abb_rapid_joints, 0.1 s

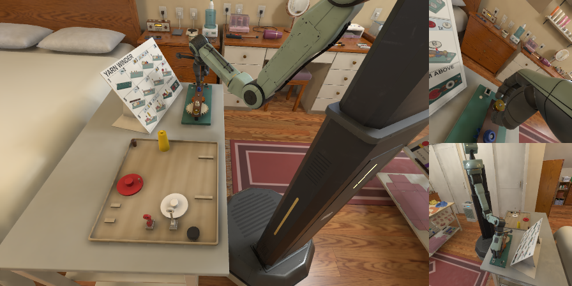R joints -18 20 90 -28 -86 47, 673 110 79, -1 0 -100, 84 -54 0, 33, tips 20 30 149, 31 82 150, 8 82 150, -13 48 79. Torso joints 633. Base. Camera -282 526 630, 62 -35 -70, -45 -89 5
MoveAbsJ [-18.5,19.7,90.3,-28.0,-85.5,46.9], vmax, fine, tool0;
g_MoveTo 32.9;
Set_thumb [19.7,29.8,148.8];
Set_index [31.1,82.1,150.3];
Set_middle [7.7,81.5,149.5];
Set_ring [-13.3,48.3,79.5];
Set_torso [633.1];
Set_base [0.0,0.0,0.0];

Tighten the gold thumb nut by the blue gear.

MoveAbsJ [-14.7,16.6,94.5,-17.8,-78.4,28.5], vmax, fine, tool0;
g_MoveTo 32.8;
Set_thumb [19.8,29.9,148.8];
Set_index [31.1,82.0,150.3];
Set_middle [7.8,81.8,149.4];
Set_ring [-13.3,48.3,79.6];
Set_base [0.1,0.0,0.0];
